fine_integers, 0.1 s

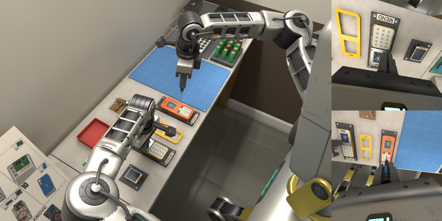R 480 -179 167, 0 0 -100, 52 -85 0, 16. L 460 32 39, 0 0 -100, -18 98 0, 3. Base. Camera 160 307 759, 38 -48 -79, -76 -65 3
48035,-17932,16671,-30199,-8547,-83,1576,45982,3236,3900,-2802,31272,-15,313,0,0,0

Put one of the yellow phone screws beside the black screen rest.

48033,-17932,16681,-30199,-8547,-83,0,45186,3890,4300,-2802,31271,-19,606,-9,-1,-1
